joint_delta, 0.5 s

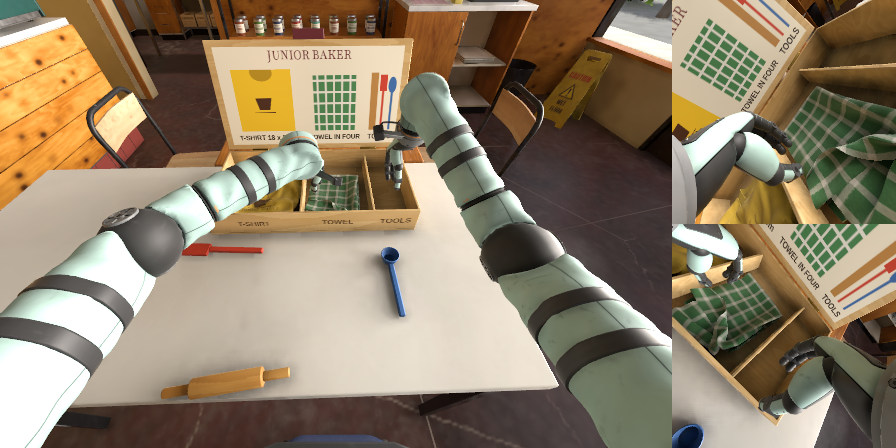R joints 80 20 -14 57 72 -125 63, 671 -137 902, -34 -2 -94, 94 6 -34, 50, tips 13 8 105, 18 71 105, 3 71 105. L joints 86 25 -62 55 60 -69 64, 731 52 836, 11 6 -99, -98 15 -10, 24, tips 13 -21 104, 18 -58 105, 4 -57 105. Torso joints 169. Base. Head 0 36. Camera 198 0 1281, 66 0 -75, 0 -100 0

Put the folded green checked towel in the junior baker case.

R495503503508504492508501t500499500i500500500m500501500 L484483493473474535491501t500500500i500500500m500501499 B500500500 E500500
